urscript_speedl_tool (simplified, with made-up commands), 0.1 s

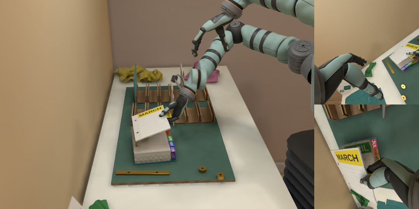R -3 664 1256, -80 7 -60, 8 100 1, 0, tips 13 33 104, 20 43 105, 6 44 105. L 148 356 1088, 0 100 0, 97 0 23, 81, tips 13 10 103, 18 -89 104, 3 -90 105. Base. Camera 800, -1 44 90, 100 3 0

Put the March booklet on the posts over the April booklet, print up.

right: speedl(in_tool([0.000, 0.035, 0.009, 0.14, 0.00, -0.13]), a=5)
right: rq_move(255)
right: set_thumb([0.000, 0.000, 0.000])
right: set_index([0.000, 0.000, 0.000])
right: set_middle([0.000, 0.000, 0.000])
left: speedl(in_tool([0.000, 0.000, 0.000, 0.00, 0.00, 0.00]), a=5)
left: rq_move(0)
left: set_thumb([0.000, 0.000, 0.000])
left: set_index([0.000, 0.000, 0.000])
left: set_middle([0.000, 0.000, 0.000])
set_base([0.000, 0.000, 0.00])
